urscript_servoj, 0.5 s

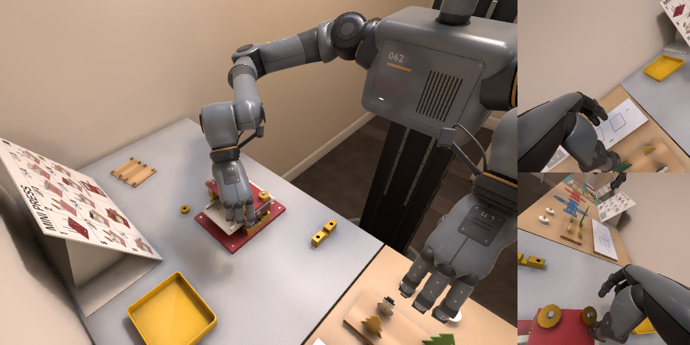R joints 42 63 -41 113 81 -61 -11, 567 -147 114, 0 -1 -100, 50 87 -1, 29, tips 17 13 124, 26 73 124, 6 44 74, -13 40 67. L joints 74 91 -59 114 -100 67 -134, 535 217 256, 0 -1 -100, -100 0 0, 58, tips 17 -10 124, 27 -84 125, 6 -84 124, -16 -85 121. Torso joints 668. Base. Camera 848 213 666, -50 -54 -68, -71 71 -3
servoj([0.7254, 1.0965, -0.7165, 1.9664, 1.4064, -1.0593, -0.1866]) # right
rq_move(179) # right
set_thumb([0.017, 0.013, 0.124]) # right
set_index([0.026, 0.073, 0.124]) # right
set_middle([0.006, 0.044, 0.074]) # right
set_ring([-0.013, 0.040, 0.067]) # right
servoj([1.2881, 1.5963, -1.0348, 1.9958, -1.7440, 1.1655, -2.3387]) # left
rq_move(102) # left
set_thumb([0.017, -0.010, 0.124]) # left
set_index([0.027, -0.084, 0.125]) # left
set_middle([0.006, -0.084, 0.124]) # left
set_ring([-0.016, -0.085, 0.121]) # left
set_torso([0.668])
set_base([0.000, 0.000, 0.0000])

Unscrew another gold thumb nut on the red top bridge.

servoj([0.7108, 1.0867, -0.7344, 2.0514, 1.3324, -1.0482, -0.0890]) # right
rq_move(208) # right
set_thumb([0.019, 0.025, 0.123]) # right
set_middle([0.006, 0.044, 0.075]) # right
servoj([1.2899, 1.5985, -1.0332, 2.0022, -1.7442, 1.1685, -2.3343]) # left
rq_move(101) # left
set_thumb([0.017, -0.009, 0.124]) # left
set_middle([0.006, -0.083, 0.125]) # left
set_ring([-0.016, -0.084, 0.121]) # left
set_base([0.000, 0.000, 0.0010])
